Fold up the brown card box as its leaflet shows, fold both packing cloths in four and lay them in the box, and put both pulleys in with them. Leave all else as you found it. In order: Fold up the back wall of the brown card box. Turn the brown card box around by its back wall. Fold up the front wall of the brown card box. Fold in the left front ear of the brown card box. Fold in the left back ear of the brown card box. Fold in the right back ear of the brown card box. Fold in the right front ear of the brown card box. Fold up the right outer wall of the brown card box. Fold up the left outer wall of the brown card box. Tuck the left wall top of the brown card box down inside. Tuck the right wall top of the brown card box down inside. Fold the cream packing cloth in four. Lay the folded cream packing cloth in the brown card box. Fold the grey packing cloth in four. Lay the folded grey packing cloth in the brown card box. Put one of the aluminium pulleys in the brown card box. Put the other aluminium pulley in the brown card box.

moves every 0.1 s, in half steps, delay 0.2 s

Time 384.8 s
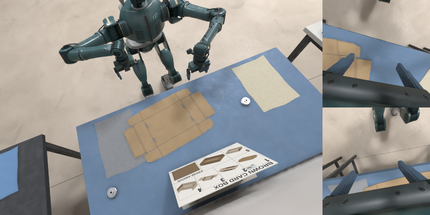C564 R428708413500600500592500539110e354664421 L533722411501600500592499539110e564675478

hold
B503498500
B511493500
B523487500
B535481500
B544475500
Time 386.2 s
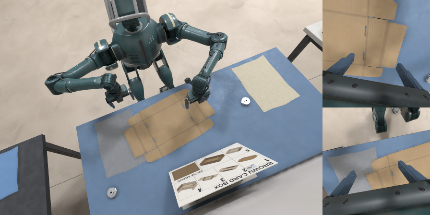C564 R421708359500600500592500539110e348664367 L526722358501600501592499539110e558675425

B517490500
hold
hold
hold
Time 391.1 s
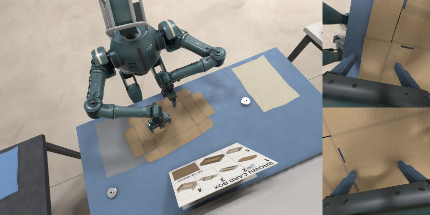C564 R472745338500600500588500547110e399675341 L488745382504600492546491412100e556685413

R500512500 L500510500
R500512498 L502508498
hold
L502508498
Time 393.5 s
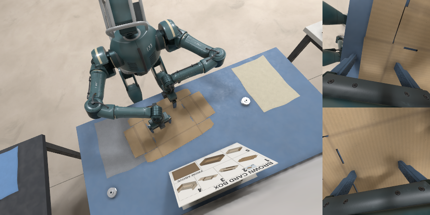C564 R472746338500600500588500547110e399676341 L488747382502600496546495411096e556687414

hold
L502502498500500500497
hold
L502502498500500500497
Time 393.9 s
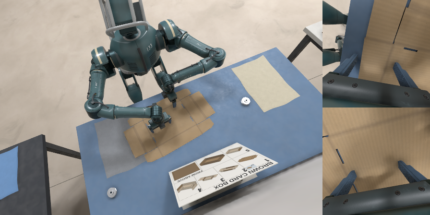C564 R472746338500600500588500547110e399676341 L488747382502600496547495412090e556687414

hold
L502502498500500500497
hold
L500502498500500500497
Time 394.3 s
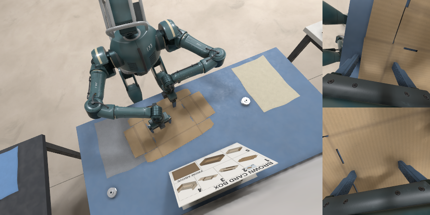C564 R472746338500600500588500547110e399676341 L489747382502600496547495412084e556687414

hold
L500502498500500500497
hold
L502502498500500500497
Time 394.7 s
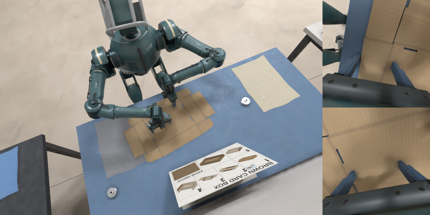C564 R472746338500600500588500547110e399676341 L489747382502600496547495412078e556687414

hold
R498520500 L502502498500500500497
hold
L501502496498500500497
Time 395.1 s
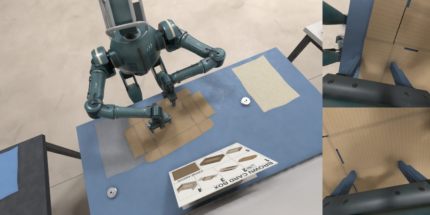C564 R472746338500600500588500547110e399676341 L488747382502600496547495412073e556687414

hold
L503502494498500500497
hold
L503502494498500498497
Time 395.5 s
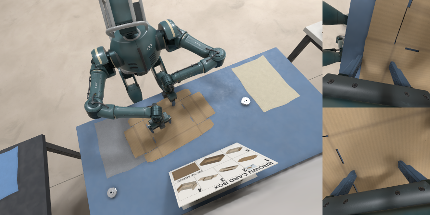C564 R472746338501600499588500547110e399676341 L488747383502600496546496412068e556687414

hold
L503500494498498498497
hold
L503502492498500500497
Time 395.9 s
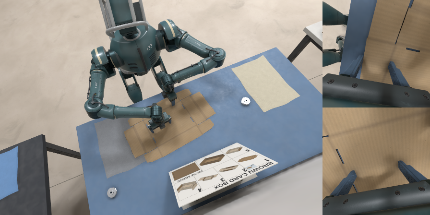C564 R472746338501600499588500547110e399676341 L488747383502600496546496411064e556687414

L501502492498500500500
L503500492498498500497
hold
R498520502 L503500492498498500497
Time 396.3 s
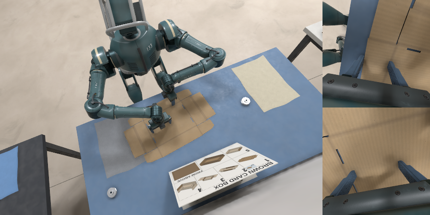C564 R472746338501600499588500547110e399676341 L488747383502600496546496411060e556687414

hold
L501502492498500498497
hold
L501500492498498500497
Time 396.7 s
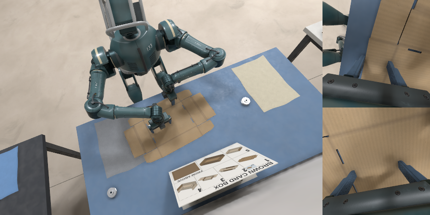C564 R472746338501600499588500547110e399676341 L489747383502600497546496412056e556687414

hold
L503502492498498500497
hold
L503502492498498500497
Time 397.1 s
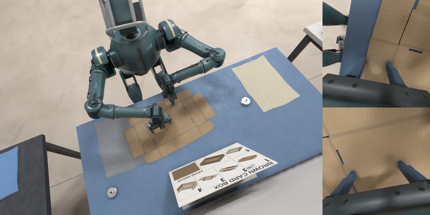C564 R472746338501600499588500547110e399676341 L488747383502600497546496411052e556687414

hold
hold
hold
hold
hold
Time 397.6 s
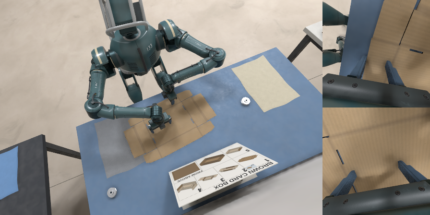C564 R472746338501600499589500547110e399676341 L488747383502600496546496411049e556687414

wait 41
L501498492
R497522505 L501496492
L503492492
L503488492
L503486490
L503482490
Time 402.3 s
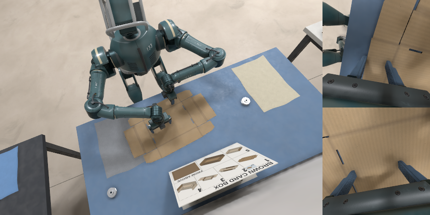C564 R472746338501600499589500547110e399676341 L489746383502600497546496411049e556687414

L502480488
R497524505 L504478487
L503482494500500500497
L505482493
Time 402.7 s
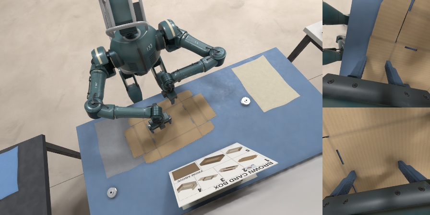C564 R472746338501600499589500546110e399676341 L489742381502600496547495412048e556685414

L505482489500500500497
L505482489
L505484489500500500497
L505486489
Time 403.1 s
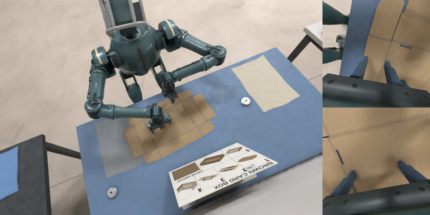C564 R472746338501600499589500546110e399676341 L490738379502600496547495412043e556683414

L503492492500500500497
L501498496
L502502498500500500497
hold
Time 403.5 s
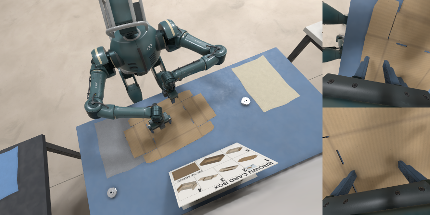C564 R472746338501600499589500546110e399676341 L490736378503600495547495412037e556682414

L500502500500500500497
L500500500
L500500498500500500497
hold
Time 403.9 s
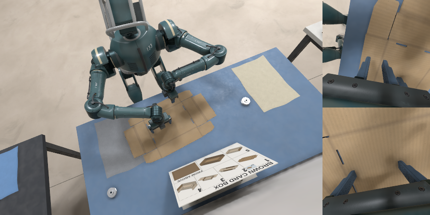C564 R472746338501600499589500546110e399676341 L490736378503600495547494412028e556682414

L502502498500500500497
hold
L500502500500500500497
hold
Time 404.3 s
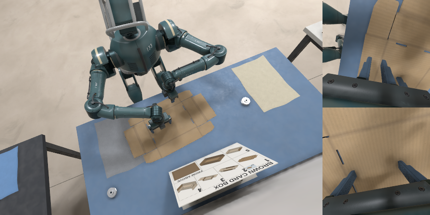C564 R472746338501600499589500546110e399676341 L490736378503600495547494412025e556682414

L500500498502500500497
hold
L502500498500500500497
hold
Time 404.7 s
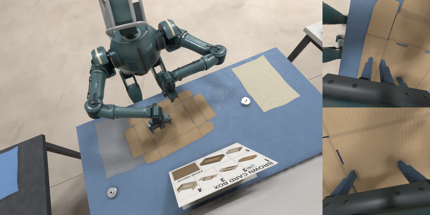C564 R472746338501600499589500546110e399676341 L490736378503600496547495412019e556682414

L500502500500500502497
L500502498
L500502498500500500497
hold
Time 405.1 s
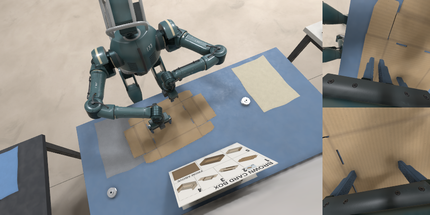C564 R472746338501600499589500546110e399676341 L490736378502600495547495412013e556682414

L502500500500500500497
L500506498500502500540
R497526505 L493516495502502500540
R497528505 L487526494502504500540
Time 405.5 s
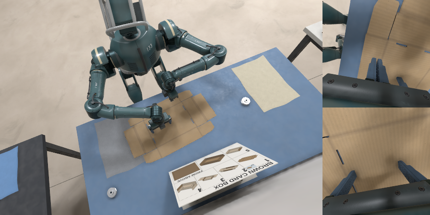C564 R472746338501600499589500546110e399676341 L490737378503600495546494411010e556682414

R497532505 L487528494502504502540
L489524495500504502540
L495512497500502500540
L498504498500500500540
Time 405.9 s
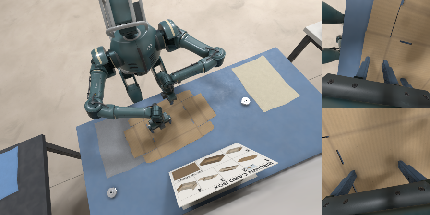C564 R472746338501600499589500546110e399676341 L488741377502600496544496410042e554685412

L500502498500500500540
L502502498500500500540
hold
hold
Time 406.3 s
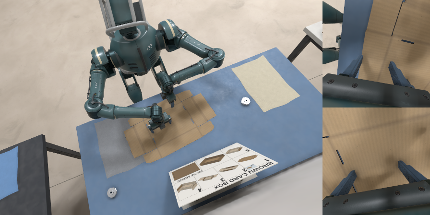C564 R472746338501600499589500546110e399676341 L487742377502600496544495410078e554685411

hold
hold
L500504498
L500506498
